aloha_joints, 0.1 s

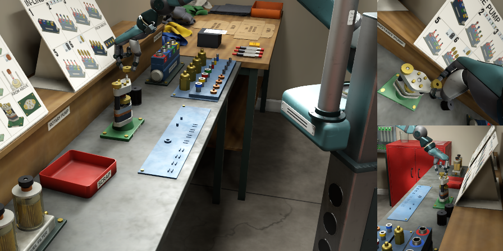R joints -56 42 77 25 0, 441 582 1004, 0 0 -100, 57 82 0, 13, tips 16 27 124, 16 66 125, 7 45 63. Torso joints 637. Base. Camera -978 822 1472, 86 -27 -42, -29 -96 3
[-0.969, 0.726, 1.344, 0.429, 0.002, 0.14, 0.016, 0.027, 0.124, 0.016, 0.066, 0.125, 0.007, 0.045, 0.063, 0.637, 0.000, 0.000, 0.000]

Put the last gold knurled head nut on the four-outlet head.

[-0.965, 0.741, 1.332, 0.420, -0.003, 0.00, 0.016, 0.038, 0.122, 0.017, 0.056, 0.123, 0.007, 0.045, 0.063, 0.637, 0.000, 0.000, 0.000]
